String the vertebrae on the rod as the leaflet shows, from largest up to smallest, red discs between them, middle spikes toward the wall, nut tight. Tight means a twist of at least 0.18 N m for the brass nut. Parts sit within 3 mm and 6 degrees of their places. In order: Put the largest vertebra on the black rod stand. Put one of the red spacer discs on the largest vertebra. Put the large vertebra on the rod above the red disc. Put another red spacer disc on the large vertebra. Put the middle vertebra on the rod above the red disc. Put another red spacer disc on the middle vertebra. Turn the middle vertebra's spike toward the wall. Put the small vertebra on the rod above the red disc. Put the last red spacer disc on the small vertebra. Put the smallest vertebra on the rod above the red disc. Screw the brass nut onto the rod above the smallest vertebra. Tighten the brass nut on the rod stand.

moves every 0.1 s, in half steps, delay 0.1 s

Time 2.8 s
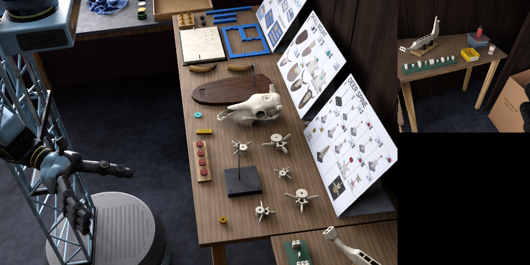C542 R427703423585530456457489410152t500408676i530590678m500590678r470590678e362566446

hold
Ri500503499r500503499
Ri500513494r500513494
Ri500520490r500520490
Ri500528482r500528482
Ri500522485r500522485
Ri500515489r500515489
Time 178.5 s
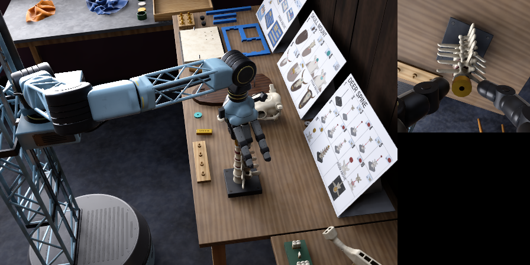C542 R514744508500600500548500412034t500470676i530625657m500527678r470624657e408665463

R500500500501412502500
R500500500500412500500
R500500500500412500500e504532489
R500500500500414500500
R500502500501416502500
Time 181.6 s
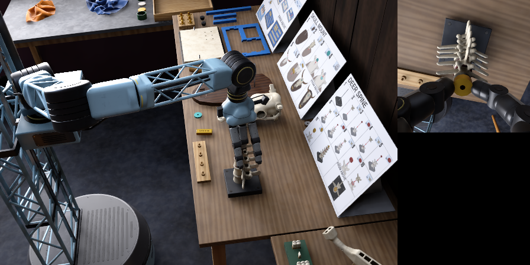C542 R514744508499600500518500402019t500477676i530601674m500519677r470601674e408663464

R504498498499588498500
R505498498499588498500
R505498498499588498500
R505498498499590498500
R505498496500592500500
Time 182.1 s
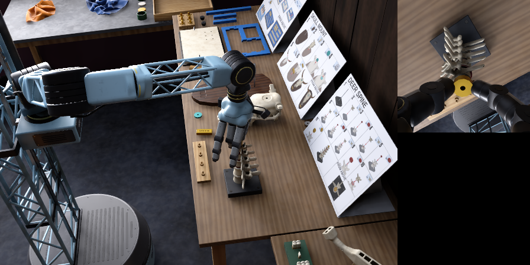C542 R514744509500600500443500418019t500477676i530598675m500519677r470598676e407654468

R505498496500592500500
R504498494499592498500e499470522
R502498495497592499500
R502498495497592499500
R502498495500592500500
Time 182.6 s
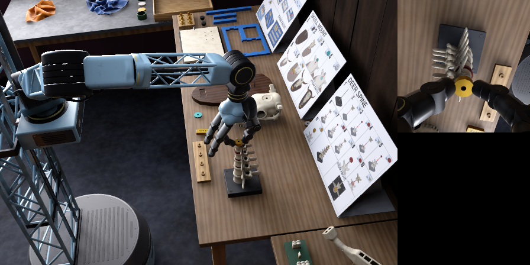C542 R514744509500600500401500487019t500478676i530598675m500520678r470598676e407646474

R501498493499592498500
R501498493499594498500
R500498496497594499500
R499498494500596500500
R499498494500596500500e503470531
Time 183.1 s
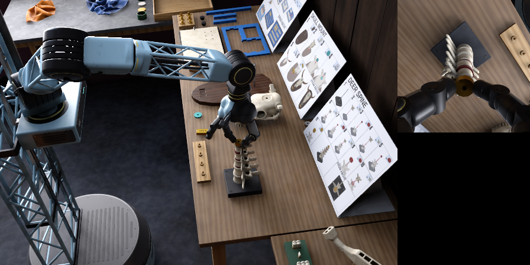C542 R514744509500600500430500571019t500479676i530598676m500520678r470598676e408635485

R498498495500596500500
R498498496498596501500
R498498496498596501500
R498496496497596499500
R498498496499596498500
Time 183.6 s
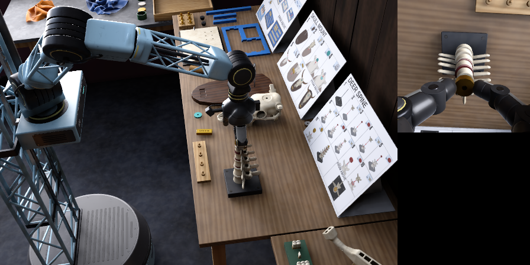C542 R515744508500600501509499600019t500479675i530598676m500521678r470598676e409628494

R498496496500596500500e503478536
R499496498500596500500
R499498498498596501500
R499496498498596501500
R499496498500596500500t500509496i500501499m500481493r500501499
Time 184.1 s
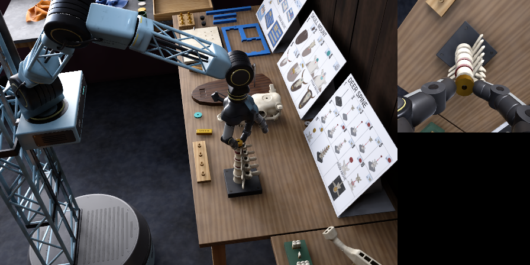C542 R514744508500600501576500565019t500479675i530598676m500521678r470598676e410623502

R499496498500574500500
R500496500498538501500
Rt500510496i500498501m500482493r500498501
hold
hold
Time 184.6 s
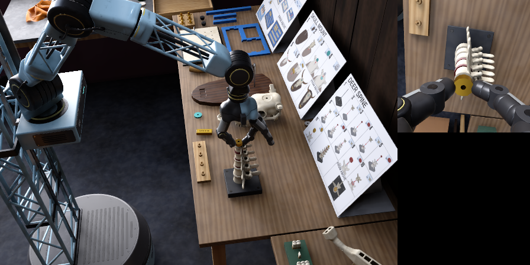C542 R514744508499600500598501518019t500477676i530599675m500519678r470599675e412621509

R499496498500502500500t500506498i500499500m500491497r500499500
Rt500499500i500502499m500499500r500502499
R499496498500496500500m500501500
R499498498500480500500t500499500
R500500500500450500500t500499500m500500499
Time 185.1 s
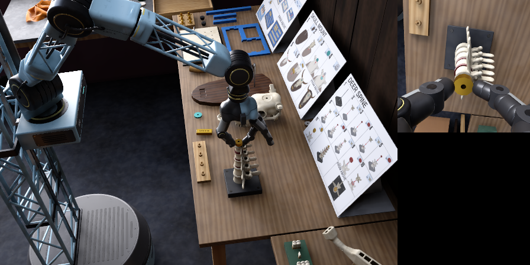C542 R514744508500600500598500519022t500476676i530598675m500521678r470598675e412620509

R498502501500420500500m500501500
R499500503500406500500t500495500i500502499m500505500r500502499
R498500501500404500500t500494500i500513492m500507500r500514492
R500500500501404502500t500496500i500516490r500516490
R500502500501402502500i500516489m500503500r500516490
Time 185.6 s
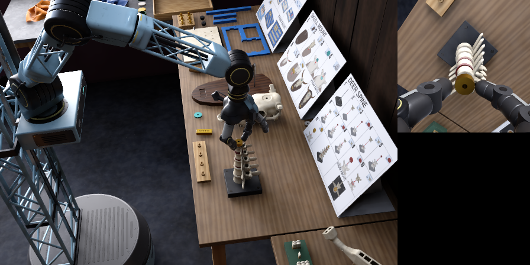C542 R514744508500600500566500575030t500473676i530602673m500526678r470602673e410623502

R500500500500402500500i500515489m500501500r500513490e492528453
R500500500500404500500i500511492m500499500r500511491
R500500500500404500500i500507494
R501502502501404502500
R501500502501404502500i500502498r500502498
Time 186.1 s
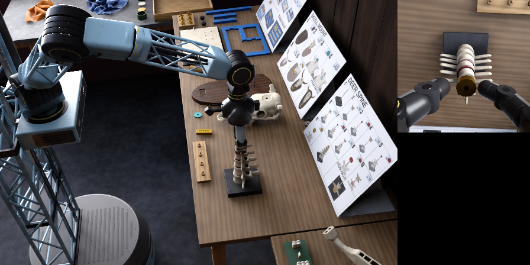C542 R514744508500600500484500599034t500471676i530623658m500528678r470623659e408630491

R500500500500404500500
R500500500502406499500i500505496
R500500500500408500500i500505496
R500502500501408502500i500503497
R501502502501408502500i500501499
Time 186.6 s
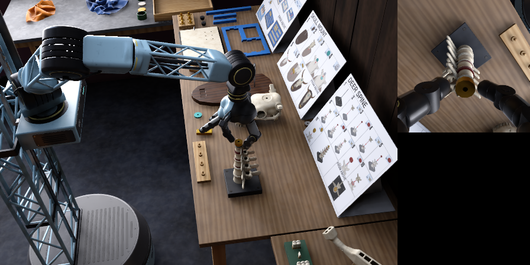C542 R514744508500600500415500552034t500471676i530624658m500528678r470624657e407638482

R500500500500408500500i500501499
R500500500500408500500
R499500503500408500500e499538468
R501500502500408500500
R499500498501408502500
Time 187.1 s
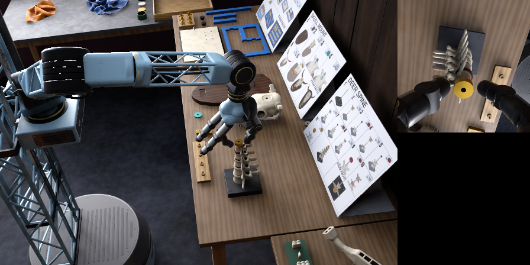C542 R514744508500600500404500472034t500471676i530623658m500528678r470625657e407647474

R500500500501410502500
R500502500500412500500
R500500500500412500500
R498500501500412500500
R501500502501412502500
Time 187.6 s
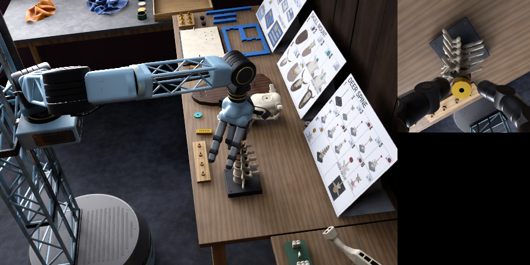C542 R514744508500600500455500411034t500471676i530623658m500528678r470625657e407656468

R501500502501412502500
R500500500500410500500
R498500501500410500500e503538481
R498500501501412502500
R500502500501412502500
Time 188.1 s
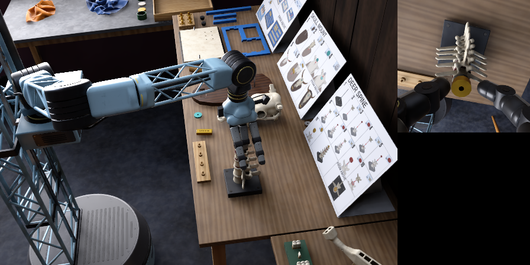C542 R514744508500600500534500406034t500471676i530623658m500528678r470625657e408664463

R500500500500412500500
R500498500500412500500
R500500500501412502500
R501502502501414502500
R500500500500414500500
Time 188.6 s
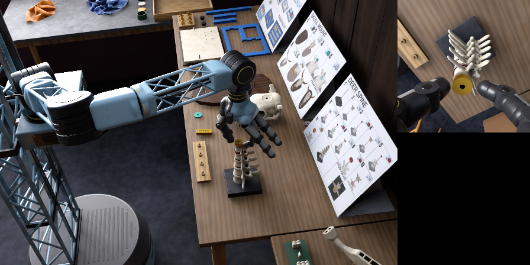C542 R514744508500600500591500458034t500471676i530623658m500528678r470625657e409672460

R499500498500414500500
R500500500500414500500
R501500502500426500500e507526495
R498500501500456500500
hold
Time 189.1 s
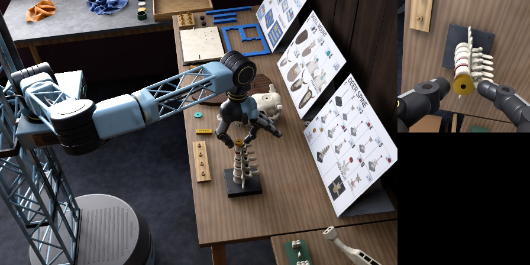C542 R514744508500600500595500532034t500471676i530623658m500528678r470625657e409678458

R500500500
hold
hold
Rt500501500
R499500498498502501500t500505500m500496500
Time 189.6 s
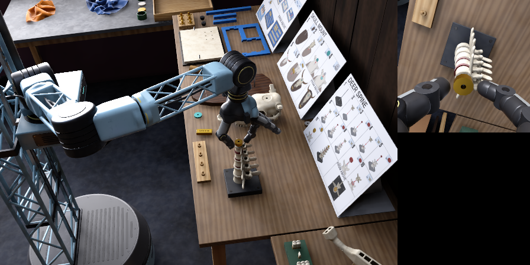C542 R514744508500600500593500538034t500471676i530623658m500528678r470625657e410679458

R500502500498504501500m500495500
R500500500500506500500t500505500m500495500
R500500500500510500500t500505500m500495500
R500498500500516500500t500505500m500495500
R501500502500528500500t500501500m500495500
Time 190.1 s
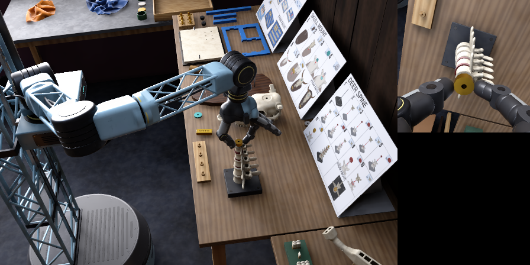C542 R514744508500600500595500532022t500476676i530623658m500522678r470625657e410678459

R500500500500544500500t500503499i500501499m500496499r500500501
R500500500500564500500t500508497i500498501m500490496r500495504
R500500500500580500500t500512495i500494505m500484493r500493506
R500498500499586498500t500513495i500492507m500484493r500490509
R500498500499588498500t500513495i500493505m500484494r500493506
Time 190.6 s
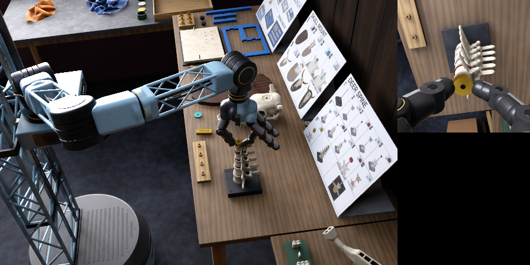C542 R514744508499600500598501480019t500477676i530617664m500519677r470616664e409674460

R501498502499588498500i500494504r500495504e496480506
R503498501501588497500i500495503r500495504
R503498501501588497500i500493504
R503498501500588500500i500493504r500497502
R504498500500588500500i500492504
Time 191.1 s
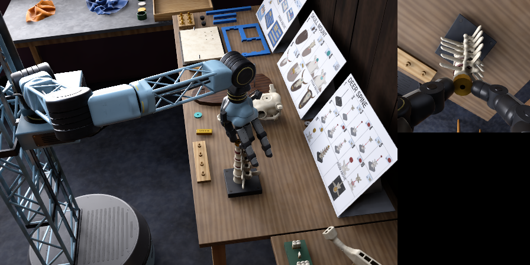C542 R514744508500600500555500416019t500477676i530607670m500519677r470608670e408668462

R504498498499590498500i500493504
R504498498499590498500i500494503
R505498498499588498500i500494503
R505498498499588498500
R505496498499588498500
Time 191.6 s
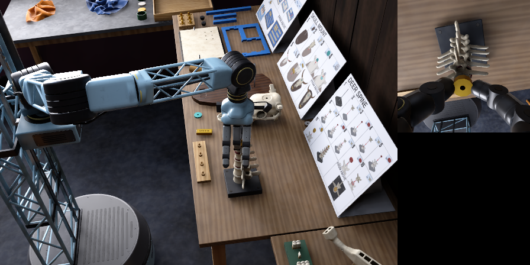C542 R514744508500600500478500402019t500477676i530597675m500519677r470606672e407660465

R505498498499588498500e501472517
R505498496499588498500
R505498496499590498500
R504498494500592500500
R504498494500592500500
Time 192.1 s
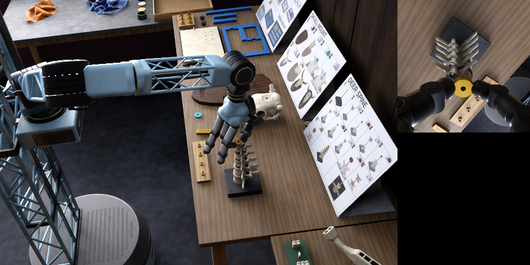C542 R514744509500600500415500448019t500478676i530596676m500519678r470606672e407651470

R502498495497592499500
R502498495497592499500
R502498495499592498500
R501498493500592500500
R499496494500594500500e501470528
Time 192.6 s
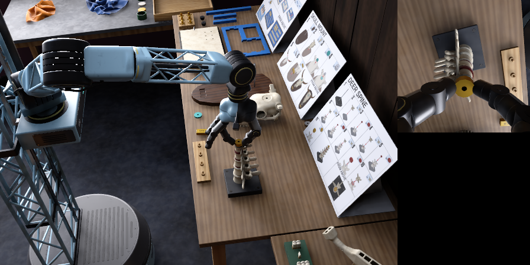C542 R514744509500600501404500528019t500479675i530596676m500520678r470606672e407642478

R499498494497596499500
R499496494497596499500
R500496496498596501500
R500498496500596500500t500511496i500499500m500481493
R498496495499596498500
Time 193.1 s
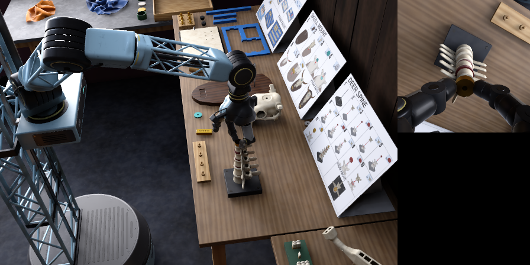C542 R515744509499600501458499591019t500479675i530596676m500521678r470606672e408634486

R498496496497596499500
R498496496498596501500
R498498496500596500500e504478533
R498496496499594498500
R499496498497594499500
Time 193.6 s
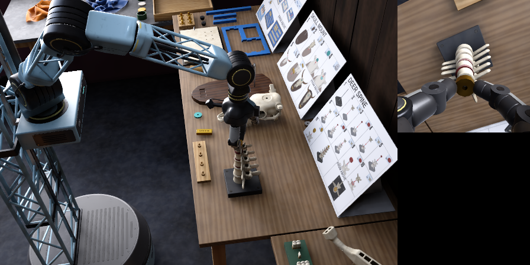C542 R514745508500600501542499591019t500479675i530595676m500521678r470606672e409627496

R499496498498596501500
R501496497500596500500
R501496497500596500500
R501496497500576500500
R501496497498538501500
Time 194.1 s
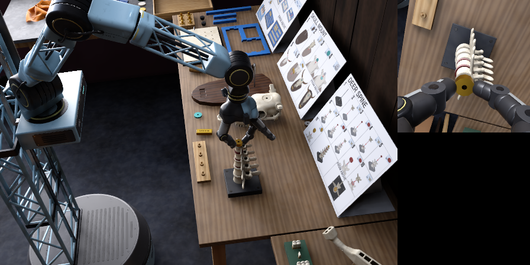C542 R514745508500600501596500528019t500479676i530595676m500520678r470606672e411621506

hold
hold
R500500500500500500500
hold
hold
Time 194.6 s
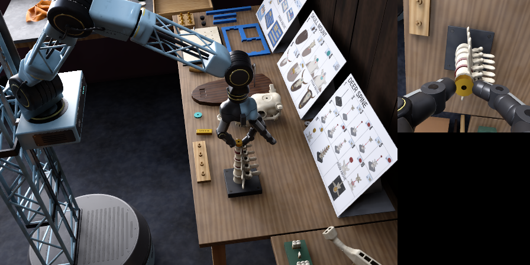C542 R514745508499600500598501518019t500478676i530595676m500520678r470606672e412621509

hold
R500500500500500500500
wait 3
Rt500511496m500483493
R501498497500502500500t500505498m500491497r500501499
R501496497t500499500m500500501r500501500
R501496497499494498500m500501500
R501498497499480498500r500502499
R500498500500450500500t500500499m500501499
